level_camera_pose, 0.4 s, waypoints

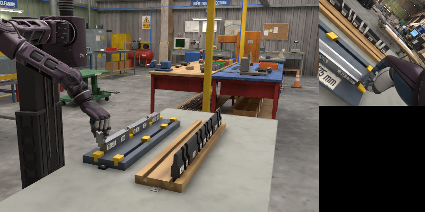R -185 310 930, 0 100 0, 92 0 -38, 12, tips 13 21 104, 12 55 106, 5 38 52, -9 35 47, -18 35 43. Base. Camera 404, 0 22 98, 100 -2 0
R454578483500600500592500462012t500500500i500500500m500500500r500500500l500500500 B500500500

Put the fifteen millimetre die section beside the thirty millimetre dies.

R454578484500600500592500462000t501515496i502484495
